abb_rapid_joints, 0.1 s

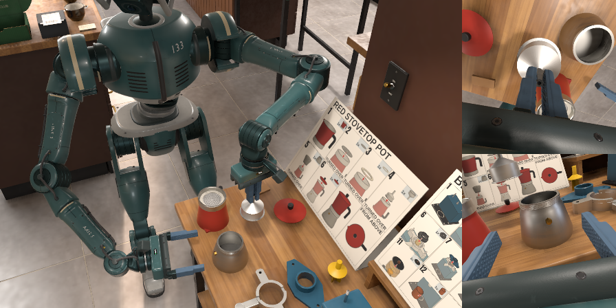R joints 42 27 -65 58 -21 56 -116, 524 -28 56, 15 99 -1, 99 -15 -1, 102. L joints 92 35 -94 93 -90 86 -111, 491 145 169, 1 1 -100, 18 -98 0, 8. Torso joints 414. Base. Camera 1219 -190 1035, -70 26 -67, 35 94 0
T_ROB_R: MoveAbsJ [41.7,26.6,-64.9,57.7,-21.3,55.8,-116.2], vmax, fine, tool0;
T_ROB_R: g_MoveTo 102.0;
T_ROB_L: MoveAbsJ [91.7,34.7,-94.4,93.4,-89.5,86.4,-110.8], vmax, fine, tool0;
T_ROB_L: g_MoveTo 8.5;
Set_torso [413.5];
Set_base [0.0,0.0,0.0];

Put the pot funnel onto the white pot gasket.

T_ROB_L: MoveAbsJ [92.8,33.1,-93.4,100.9,-88.5,87.9,-101.8], vmax, fine, tool0;
T_ROB_L: g_MoveTo 0.0;
Set_base [-0.1,0.1,0.0];
